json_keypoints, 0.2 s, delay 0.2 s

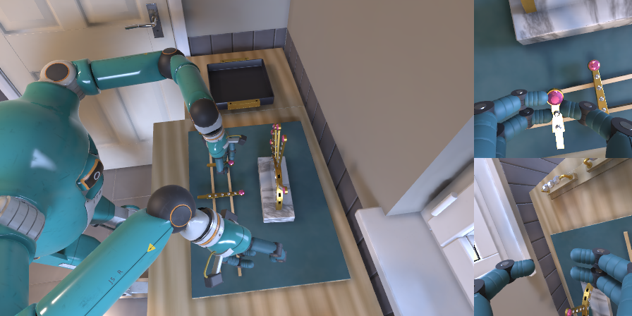R 598 -350 260, 62 -15 -77, -73 26 -64, 40, tips 0 -29 129, 12 28 131, -12 28 130. L 549 10 82, 21 2 -98, -27 -96 -7, 9, tips 0 16 130, 12 -14 130, -12 -7 131. Base. Camera 538 -531 853, 4 59 -81, 100 -10 -2
{"right": {"points": [523.5, -332.7, 352.6, 620.0, -358.0, 279.4, 576.6, -342.5, 241.4], "thumb": [0.0, -29.2, 129.1], "index": [11.5, 27.7, 130.7], "middle": [-11.5, 27.6, 130.4]}, "left": {"points": [523.4, 8.4, 199.0, 545.3, -3.8, 80.7, 553.1, 24.2, 82.9], "thumb": [0.0, 15.7, 129.9], "index": [11.5, -13.7, 130.3], "middle": [-11.5, -7.2, 130.5]}, "base": [0.0, 0.0, 0.000]}

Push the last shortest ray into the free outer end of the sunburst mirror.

{"right": {"points": [523.7, -333.0, 352.6, 620.3, -358.2, 279.6, 576.6, -342.7, 241.2], "thumb": [0.0, -29.1, 129.1], "index": [11.5, 28.1, 130.5], "middle": [-11.5, 27.9, 130.2]}, "left": {"points": [503.8, -54.3, 202.5, 563.3, -64.3, 98.3, 572.9, -47.7, 104.1], "thumb": [0.0, 7.1, 124.5], "index": [11.5, -7.9, 127.5], "middle": [-11.5, -1.1, 126.4]}, "base": [0.0, 0.1, 0.000]}
